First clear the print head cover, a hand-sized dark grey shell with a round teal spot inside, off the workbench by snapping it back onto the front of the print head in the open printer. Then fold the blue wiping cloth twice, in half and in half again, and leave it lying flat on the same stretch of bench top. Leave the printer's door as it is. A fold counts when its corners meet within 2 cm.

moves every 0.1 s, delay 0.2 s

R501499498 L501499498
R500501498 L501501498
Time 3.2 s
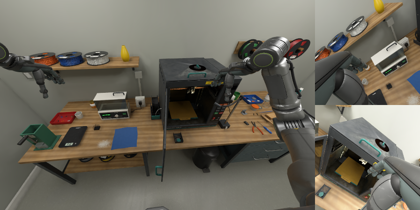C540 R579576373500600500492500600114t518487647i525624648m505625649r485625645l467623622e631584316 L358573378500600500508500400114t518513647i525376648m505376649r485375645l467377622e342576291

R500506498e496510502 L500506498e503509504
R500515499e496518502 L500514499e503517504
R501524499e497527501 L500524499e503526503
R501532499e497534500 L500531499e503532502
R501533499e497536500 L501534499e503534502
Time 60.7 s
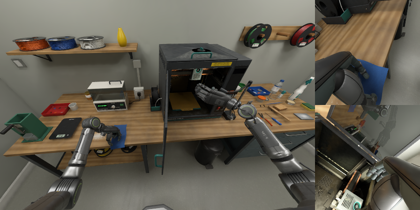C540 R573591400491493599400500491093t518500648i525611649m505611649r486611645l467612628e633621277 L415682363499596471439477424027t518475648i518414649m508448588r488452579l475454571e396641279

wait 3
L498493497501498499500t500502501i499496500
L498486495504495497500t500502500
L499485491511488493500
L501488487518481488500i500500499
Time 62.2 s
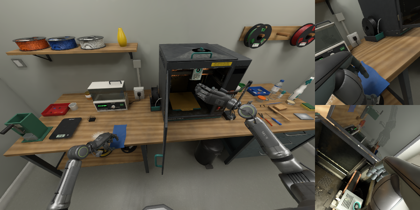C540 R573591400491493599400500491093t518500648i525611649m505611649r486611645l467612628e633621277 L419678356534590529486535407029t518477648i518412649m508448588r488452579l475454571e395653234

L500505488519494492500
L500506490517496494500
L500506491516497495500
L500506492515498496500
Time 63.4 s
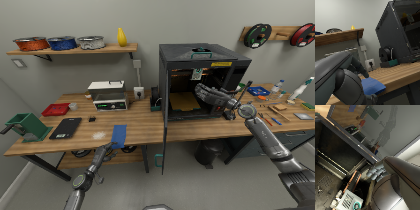C540 R573591400491493599400500491093t518500648i525611649m505611649r486611645l467612628e632621277 L420682350545554571503579438029t518477648i518412649m508448588r488452579l475454571e405655217

L498510492523504498500
L497511493524504499500
L497511495525503499500
L497512497525503500500
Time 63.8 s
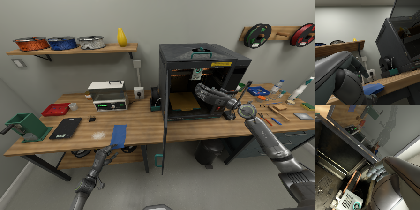C540 R573591400491493599400500491093t518500648i525611649m505611649r486611645l467612628e633621277 L420685348549538578502589455029t518477648i518412649m508448588r488452579l475454571e405655222

L498512499524503500500
L498511504521502500500
L498509509518502501500
L499507513515501501500
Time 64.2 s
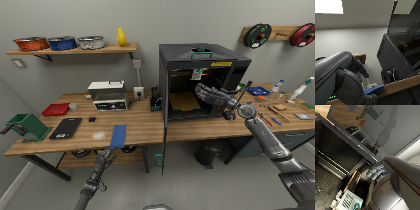C540 R573591400491493599400500491093t518500648i525611649m505611649r486611645l467612628e633621277 L420688348551516584502598480029t518477648i518412649m508448588r488452579l475454571e404655237

L498503517
L499500520
L499498516
hold
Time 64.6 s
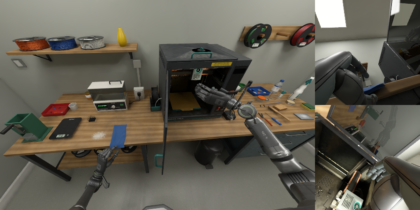C540 R573591400491493599400500491093t518500648i525611649m505611649r486611645l467612628e633621277 L419689353551506586501600493029t518477648i518412649m508448588r488452579l475454571e404652255

hold
hold
L499499500
hold
hold
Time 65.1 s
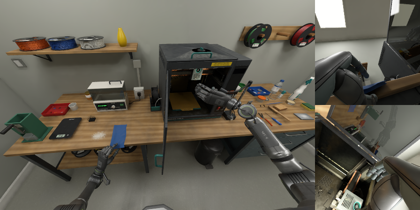C540 R573591400491493599400500491093t518500648i525611649m505611649r486611645l467612628e633621277 L419689355552506585501600493029t518477648i518412649m508448588r488452579l475454571e404651258

Lt500499500i499502500
Lt500496500i499505500
L500498499i500505500
L500497499t500496500i500505500
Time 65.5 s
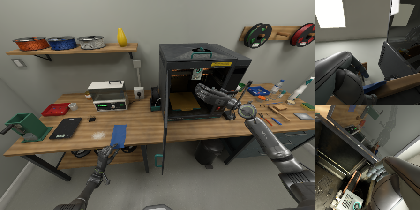C540 R573591400491493599400500491093t518500648i525611649m505611649r486611645l467612628e633621277 L419689355552506585501600493029t518477648i518413649m508448588r488452579l475454571e404651258

Lt500496500i500506500
hold
L499498499t500497500i500506500
L499497499501500500500t500497500i500506500
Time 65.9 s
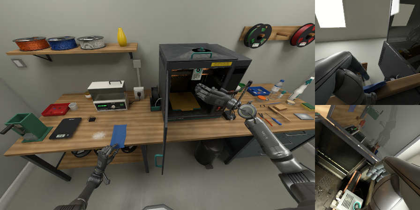C540 R573591400491493599400500491093t518500648i525611649m505611649r486611645l467612628e633621277 L419688355552506585501600493020t518472648i518419649m508448588r488452579l475454571e404651258

Lt500496500i500506500
Lt500501500i501506500
Li501506500
L500499499i501506500
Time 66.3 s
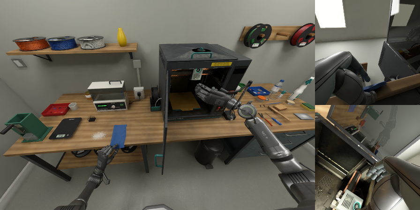C540 R573591400491493599400500491093t518500648i525611649m505611649r486611645l467612628e633621277 L419688355552505585501600493013t518469648i518427650m508448588r488452579l475454571e404651257

Li501506500
Li501506500
Li500506500
Li500506499
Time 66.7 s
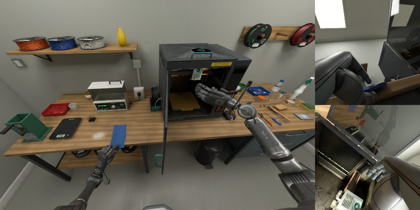C540 R573591400491493599400500491093t518500648i525611649m505611649r486611645l467612628e633621277 L419688355552505585501600494013t518471648i519433650m508448588r488452579l475454571e404651258

Li501506498
Lt500495500
Lt501488498i502508497m500500498r500500497l500499498
Lt501482496i502514495m500500496r500500496l501500497
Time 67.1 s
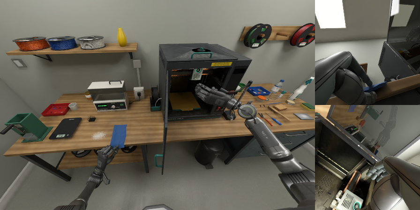C540 R573591400491493599400500491093t518500648i525611649m505611649r486611645l467612628e633621277 L419688355552505585501600494008t518470648i520442648m508448588r488452579l475454571e404651258

Lt501482495i502515494l501499497
Li502514494m500500496r500500496l501499497
Lt501482495i502515493m500500496l501499497
Lm500500496r500500497l500500497
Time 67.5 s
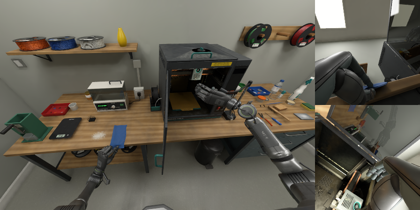C540 R573591400491493599400500491093t518500648i525611649m505611649r486611645l467612628e633621277 L419688355552505585501600494000t518463647i525447647m508448584r488452574l475453567e404651258

Lt502482495m500500496r500499497l500500497
Lt503484496i502514493m500500496r500499497
Lt502490498i501509496r500499497l500499497
L499499500499500500500i502508497m500500497r499499497
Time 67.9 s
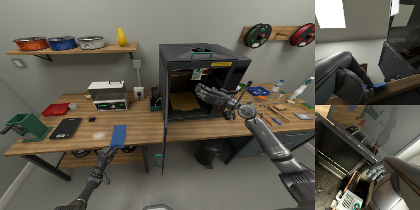C540 R573591400491493599400500491093t518500648i525611649m505611649r486611645l467612628e633621277 L419688355552505585501600493000t516462647i521445648m508448579r489452571l475452564e404652258

L499497500495499500500t503489498i502510496m500499497l500499498
L500495501491498499500t503487497i502513495r499499498l500499499
L500493501487498499500t503485496i502514494r500498499l500499499
L500491501484497499500t503484495r500498499
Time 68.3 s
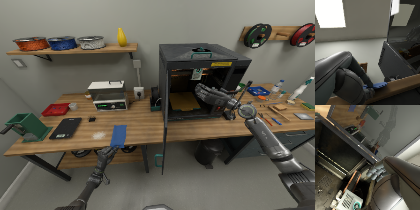C540 R573591400491493599400500491093t518500648i525611649m505611649r486611645l467612628e633621277 L419688355552508585501600491000t516461648i522445648m508447575r488451568l474451561e404653253

L500490501481497499500t504483495i503515493
L500489501478496498500t504482495
L500488500476496498500t504482494i503516492
L499488501476496498500
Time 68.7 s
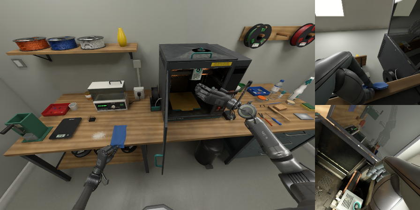C540 R573591400491493599400500491093t518500648i525611649m505611649r486611645l467612628e633621277 L419686356550525583502595470000t516461648i521445648m508447574r488449567l474450561e404655238

L499489501477496498500i503517492
L498491502478497498500
L498492503478497498500
L498492504480497498500t503485496i502515494
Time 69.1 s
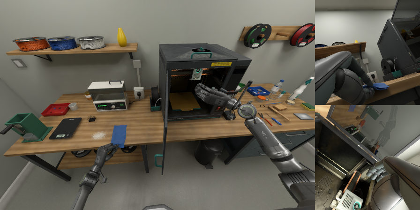C540 R573591400491493599400500491093t518500648i525611649m505611649r486611645l467612628e632621277 L420684357548542577505586450000t516461647i521444648m508447574r488449567l474450561e404655227

L498493504482498498500t502491498i501509496
L498493505484499498500t503492498i501507497
L498494505485499498500t503492498
L498494505485499498500
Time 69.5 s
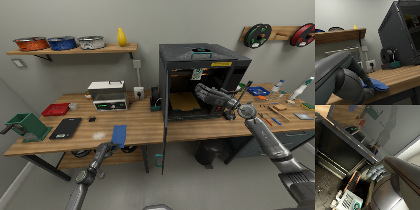C540 R573591400491493599400500491093t518500648i525611649m505611649r486611645l467612628e632621277 L419683357547557567507573432000t516461647i521444648m508447574r488449567l474450561e403655224

L498495505484499498500
L498495506483500498500
L498495506482500498500
L498496506481499498500
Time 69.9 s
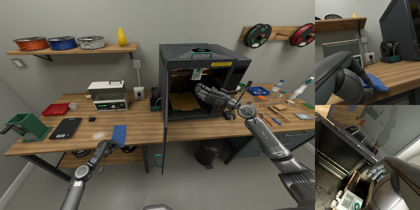C540 R573591400491493599400500491093t518500648i525611649m505611649r486611645l467612628e633621277 L419682359548566557509561421000t516461647i521444648m508447574r488449567l474450561e401654226

L497496507481499498500
L497495509477499497500
L496496512471500496500
L496495515465500496500i501508497
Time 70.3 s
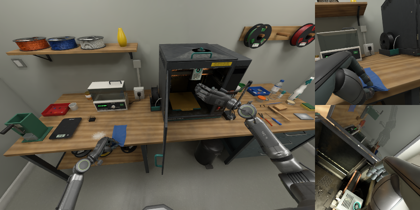C540 R573591400491493599400500491093t518500648i525611649m505611649r486611645l467612628e633621277 L419681360550575543510544411000t516461647i521444648m508447574r488449567l474450561e397654231

L496496517461499496500t503490497i501510496
L495497520458499496500t503488497i502512495
L495497523457499495500t503486496i502514494
L495497528459500496500t503484495i502515493
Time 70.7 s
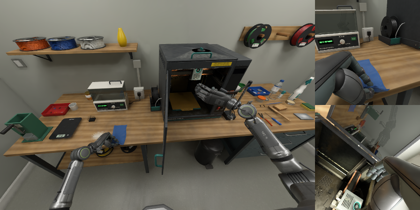C540 R573591400491493599400500491093t518500648i525611649m505611649r486611645l467612628e633621277 L419681364554583514511510401000t516461647i521444648m508447574r488449567l474450561e392650249

L494497534463500496500t503482494i501517492
L494497539468500497500t503482494
L494496544477500498500
L494496548486500499500
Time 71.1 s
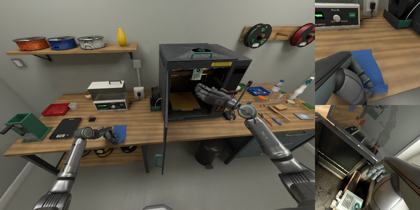C540 R573591400491493599400500491093t518500648i525611649m505611649r486611645l467612628e633621277 L417681371558579479511467406000t516461647i521445648m508447574r488449567l474450561e390640276

L494496547
L494497543500500501500
L496498531
hold
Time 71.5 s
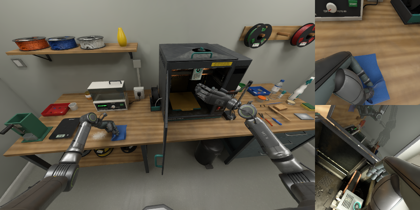C540 R573591400491493599400500491093t518500648i525611649m505611649r486611645l467612628e633621276 L416680385559573466510451413000t516461647i521445648m508447574r488449567l474450561e392628296

hold
Lt504484496i503514494
Lt503490497i502509496
Lt503492498i501506497
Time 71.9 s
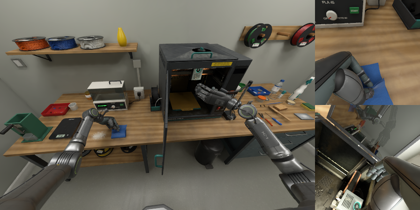C540 R573591400491493599400500491093t518500648i525611649m505611649r486611645l467612628e633621276 L415680391559574467510453412000t516461647i521445648m508447574r488449567l474450561e393625300

hold
hold
hold
hold
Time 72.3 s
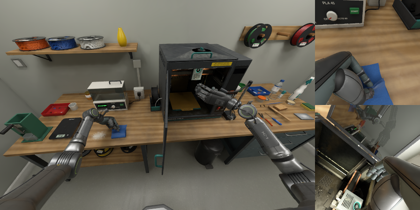C540 R573591400491493599400500491093t518500648i525611649m505611649r486611645l467612628e633621276 L415680391559574467510453412000t516461647i521444648m508447574r488449567l474450561e393625300

L498499509502500500500
L498500519505500501500
L497500529508500501500
L497501532509500501500t503492498i502509497
L496502529509500501500t503490497i502511496
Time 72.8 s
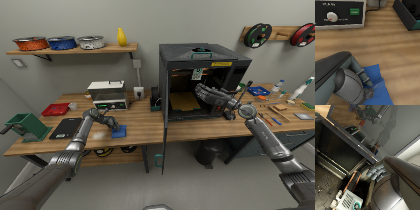C540 R573591400491493599400500491093t518500648i525611649m505611649r486611645l467612628e633621276 L415680396558576470510457410000t516461647i521444648m508447574r488449567l474450561e394622303

L497503524508500501500t503488497i502512495
L498503515506499501500t503485496i502513494
L498502507504499501500t503483495i502514493
L499500502t504481494i503517492
